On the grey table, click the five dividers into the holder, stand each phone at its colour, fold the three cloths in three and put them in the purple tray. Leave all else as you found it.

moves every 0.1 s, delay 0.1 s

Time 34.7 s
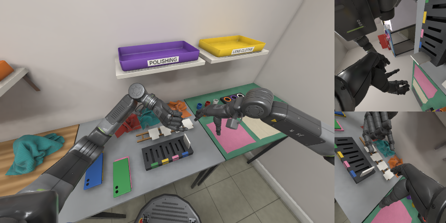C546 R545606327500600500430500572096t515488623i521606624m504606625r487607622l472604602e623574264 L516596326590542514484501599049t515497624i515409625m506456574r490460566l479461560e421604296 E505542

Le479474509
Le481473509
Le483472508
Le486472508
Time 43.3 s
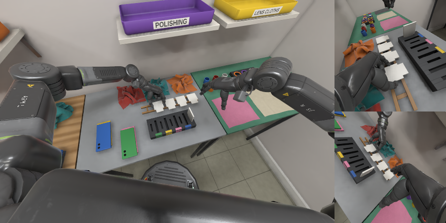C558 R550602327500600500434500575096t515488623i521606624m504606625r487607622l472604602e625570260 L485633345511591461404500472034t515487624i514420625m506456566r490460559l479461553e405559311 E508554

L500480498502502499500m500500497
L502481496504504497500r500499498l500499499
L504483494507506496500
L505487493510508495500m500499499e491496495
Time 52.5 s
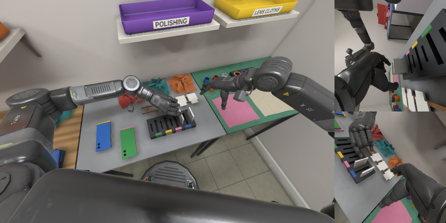C558 R550601327500600500434500575096t515488623i521606624m504606625r487607622l472604602e625569260 L508614324568568528444522580040t515491624i515416625m506456574r490460566l479461560e395573301 E508554

L501497510488490506500
L500496510488490507500
L500497510488490507500
L501497510488490506500
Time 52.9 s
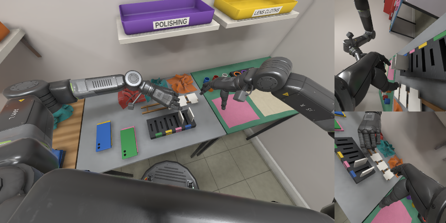C558 R550602327500600500434500575096t515488623i521606624m504606625r487607622l472604602e625570260 L508614329556579524431530566040t515491624i515416625m506456574r490460566l479461560e397568305 E508554

L501497510488490507500
L500498510488490507500
L499500510488490507500
L497503510488490507500e507488507
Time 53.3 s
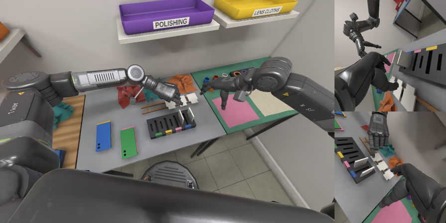C558 R550602327500600500434500575096t515488623i521606624m504606625r487607622l472604602e625570260 L508614333545588516419532549040t515491624i515416625m506456574r490460566l479461560e400563308 E508554

L497504510489490506500e507488506
L497505510489490506500
L497505510488489507500
L497506509488490507500
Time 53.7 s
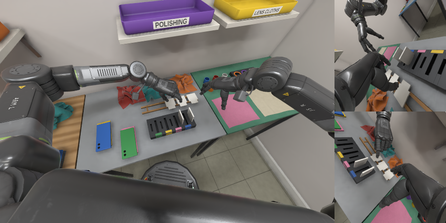C558 R550602327500600500434500575096t515488623i521606624m504606625r487607622l472604602e625570260 L507616338534594506410531530040t515491624i515416625m506456574r490460566l479461560e403559310 E508554

L497505510488490507500
L497505510488490507500
L497506510488490507500
L497506510489490506500
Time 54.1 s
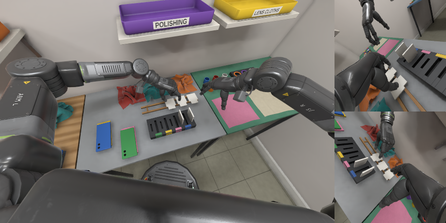C558 R550602327500600500434500575096t515488623i521606624m504606625r487607622l472604602e625570260 L505619341524597492404524510040t515491624i515416625m506456574r490460566l479461560e407557313 E508554

L496506510488490506500
L496506510488490507500e512494506
L497506510488490507500e513493506
L497506510488490507500
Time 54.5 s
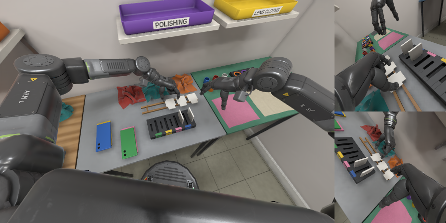C558 R550601327500600500434500575096t515488623i521606624m504606625r487607622l472604602e625569260 L504622346516596478401515492040t515491624i515416625m506456574r490460566l479461560e412555315 E508554

L496507509489490506500
L497510508491492505500
L497514505494494504500e508512502
L499516502496497502500e507516501
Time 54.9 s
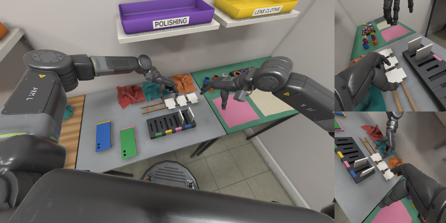C558 R550601327500600500434500575096t515488623i521606624m504606625r487607622l472604602e625569260 L502625349512592464403503477040t515491624i515416625m506456574r490460566l479461560e417555317 E508554

L499515501498499501500e505513500
L499512500
L499507499
L500504499
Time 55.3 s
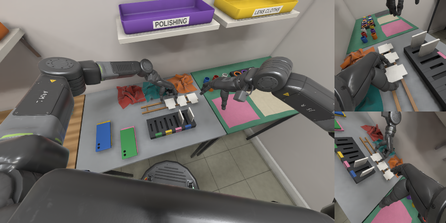C558 R550601327500600500434500575096t515488623i521606624m504606625r487607622l472604602e625569260 L502632350511591460403500474040t515491624i515416625m506456574r490460566l479461560e419560317 E508554

L500504499
L500504499
L499503499
L499502500
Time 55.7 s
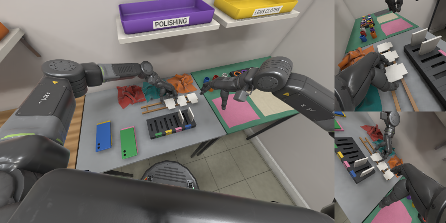C558 R550601327500600500434500575096t515488623i521606624m504606625r487607622l472604602e625569260 L502634350511591460403500474040t515491624i515415625m506456574r490460566l479461560e420562317 E508554

hold
hold
hold
L500498499t500496500i500505500
L501498499
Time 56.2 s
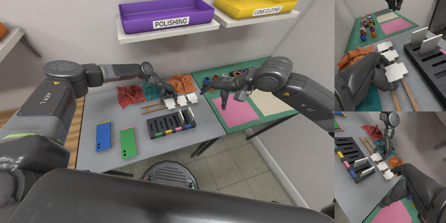C558 R550601327500600500434500575096t515488623i521606624m504606625r487607622l472604602e625569260 L502635350511591461403500474040t515491624i515415625m506456574r490460566l479461560e420562317 E508554

Lt500496500i500505500
Lt500498500
Lt501489499i501511499m500500498r500500498l500500498
Lt501481498i501519498m500500497r500500497
Lt502478497i502521496m500500497l501500497
Lt501477497i502523496m500500497r500500497
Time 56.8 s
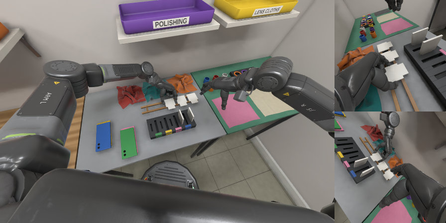C558 R550601327500600500434500575096t515488623i521606624m504606625r487607622l472604602e625569260 L502635350511591461403500474035t515488624i515420625m506456572r490460564l479461558e420562317 E508554

Lm500500497r500500497l501499497
Lt501476496m500500497
Lt502476496m500500497r500500497l500500498
L499494500m500500497l500500498
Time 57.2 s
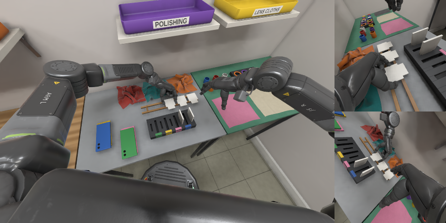C558 R550601327500600500434500575096t515488623i521606624m504606625r487607622l472604602e625569260 L502635350511591461403500474034t515488624i515421625m506456568r490460561l479460555e420562317 E508554

L499488499m500500497r500499497l500500498
L500482499501500500500
L500480498502501499500m500499498l500499498
L500481495505503497500
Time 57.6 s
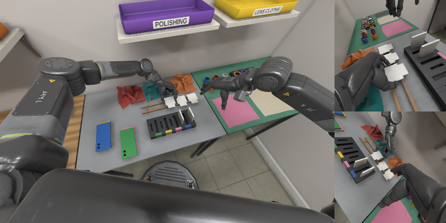C558 R550601327500600500434500575096t515488623i521606624m504606625r487607622l472604602e625569260 L502630350511592461403500474034t515488624i515421625m506456565r490459558l479460553e419560317 E508554

L499484493507506496500m500499498r500499499
L499487491509508495500e488495496
L499489490511509493500l500499500e487497495
L499490489512510493500r499499499
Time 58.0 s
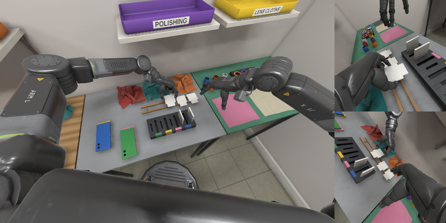C558 R550601326500600500434500575096t515488623i521606624m504606625r487607622l472604602e625569260 L502624348514595471402509484035t515488624i515421625m506455563r490458557l478459551e414557316 E508554

L498490489512510493500
L498491489512510493500
L499491489512510493500
L499491489512510493500
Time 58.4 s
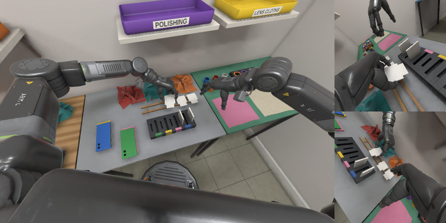C558 R550602327500600500434500575096t515488623i521606624m504606625r487607622l472604602e625569260 L502620344521597486402521501035t515488624i515421625m506455562r490458556l478458551e408558313 E508554

L499491489512510493500
L499491490512510493500
L498491489512510493500
L498492489511509493500
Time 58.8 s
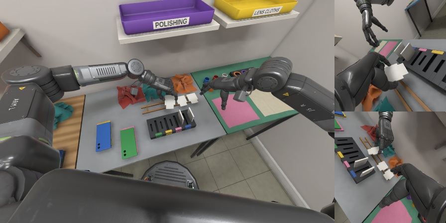C558 R550602327500600500434500575096t515488623i521606624m504606625r487607622l472604602e625570260 L502616340531595502407530523035t515488624i515421625m506455562r490458556l478458551e401561309 E508554

L499492489511510493500e490504493
L499492490512510494500
L499491490512510494500
L498492489512510493500
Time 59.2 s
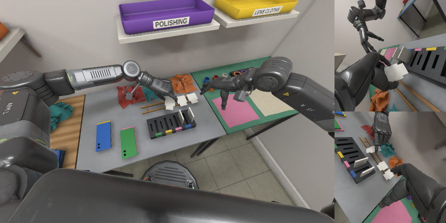C558 R550601327500600500434500575096t515488623i521606624m504606625r487607622l472604602e625569260 L502613337540591512414533539035t515488624i515421625m506455562r490458556l478458551e398562306 E508554

L498493489512510493500
L499496488512510493500
L499498487512510493500
L499499486512510493500
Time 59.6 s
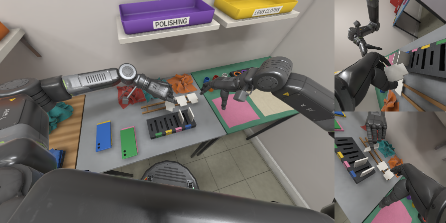C558 R550601327500600500434500575096t515488623i521606624m504606625r487607622l472604602e625569260 L502611332552583521425532557035t515488624i515421625m506455562r490458556l478458551e394566303 E508554

L498500487512509493500
L498501486512509493500e494508492
L499501486512510493500
L499501486512510493500
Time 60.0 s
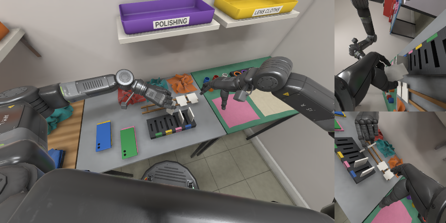C558 R550601327500600500434500575096t515488623i521606624m504606625r487607622l472604602e625569260 L502611327563573527437528573035t515488624i515421625m506455562r490458556l478458551e391570299 E508554

L499501486512510494500
L498502486512510494500
L499502487512510493500
L499501486512510493500
